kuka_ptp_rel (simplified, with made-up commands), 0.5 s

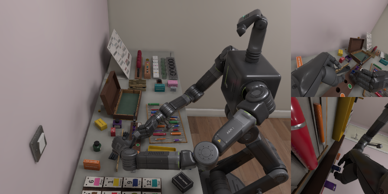R joints 31 10 -53 90 4 -30 -49, 551 79 59, 92 1 -38, -1 100 1, 11, tips 15 28 124, 15 66 125, 7 42 72, -10 40 65, -22 40 57. L joints 59 36 -57 49 132 -62 -25, 586 179 112, -30 -78 -55, -90 42 -10, 11, tips 15 -29 124, 15 -66 125, 7 -43 74, -10 -40 66, -21 -39 59. Torso joints 313. Base. Camera 493 1087 980, 0 -83 -56, -100 -2 2

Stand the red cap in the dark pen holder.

R: PTP_REL {A1 0.04, A2 0.80, A3 0.18, A4 5.88, A5 0.24, A6 -5.26, A7 0.33}
R: GRIP(11.4)
R: SET_middle({middle_x 0.1, middle_y 0.9, middle_z 1.6})
R: SET_little({little_x 0.7, little_y 0.0, little_z 2.1})
L: GRIP(11.0)
